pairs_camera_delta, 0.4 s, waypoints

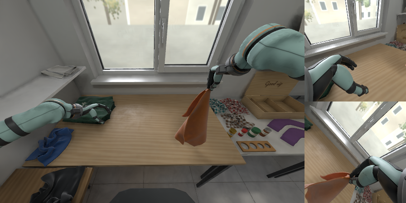R 237 -60 415, 1 71 70, -2 -70 71, 0, tips 9 31 105, 16 42 105, 3 38 103. L -237 76 521, 61 63 47, -10 66 -75, 60, tips 13 -3 104, 18 -75 105, 4 -76 106. Base. Head 0 40. Camera 1533, 0 -76 -66

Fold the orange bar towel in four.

R: position x=-62 y=-33 z=-3 rotation rx=+1.7 ry=-3.3 rz=-2.4 grip=+1 thumb thumb_x=+6 thumb_y=+19 thumb_z=-8 index index_x=+1 index_y=-14 index_z=-6 middle middle_x=+0 middle_y=-2 middle_z=-1 | L: position x=+15 y=+13 z=+11 rotation rx=-1.4 ry=+6.8 rz=-10.7 grip=+1 thumb thumb_x=+0 thumb_y=+0 thumb_z=+0 index index_x=+0 index_y=+0 index_z=+0 middle middle_x=+0 middle_y=+0 middle_z=+0 | base forward=+0 left=+0 turn_left=+0.0
